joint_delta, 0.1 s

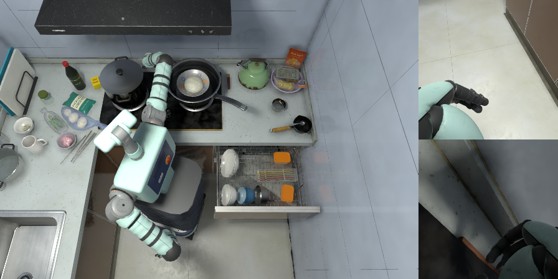R joints 50 104 -93 77 100 -71 101, 223 -739 847, -40 12 -91, -6 -99 -11, 9, tips 15 24 90, 14 55 92, 5 36 63. L joints -55 27 -30 93 106 46 18, -61 328 578, 62 -10 -78, 41 -80 43, 81, tips 13 10 103, 18 -89 104, 3 -89 105. Torso joints 236. Base. Camera -403 360 2390, 12 -41 -91, -96 -29 0

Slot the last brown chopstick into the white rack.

R504519505517546487528499t500500500i500500500m500500500
